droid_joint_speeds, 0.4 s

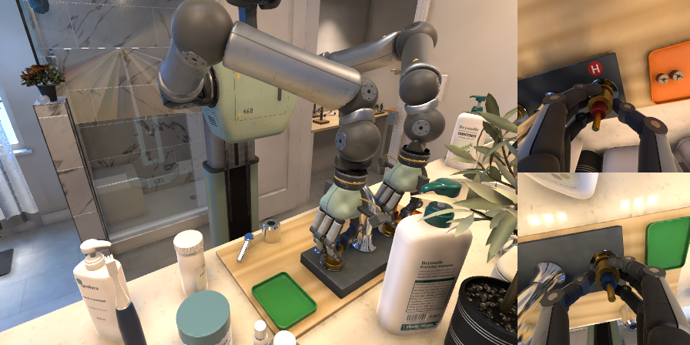R joints 113 12 -122 90 -68 21 -100, 558 -87 81, 0 -8 -100, -8 -99 8, 29, tips 0 -19 144, 23 15 144, 0 28 147, -23 12 144. L joints 112 23 -120 93 -64 22 50, 560 115 80, -3 -7 -100, 34 94 -8, 29, tips 0 20 143, 23 -13 144, 0 -27 147, -23 -13 144. Torso joints 756. Base. Camera 863 -469 467, -77 48 -41, 53 85 -1

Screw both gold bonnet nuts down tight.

[-0.12, 0.06, 0.14, -0.15, -0.14, 0.08, 1.86, 0.88, 0.000, -0.010, 0.007, 0.000, 0.002, 0.002, 0.000, 0.001, 0.001, 0.000, 0.004, 0.003, 0.16, -0.24, -0.32, -0.12, 0.17, 0.30, -1.97, 0.89, 0.000, 0.011, 0.008, 0.000, -0.004, 0.004, 0.000, -0.002, 0.001, 0.000, -0.007, 0.003, 0.000, 0.000, 0.000, 0.000]
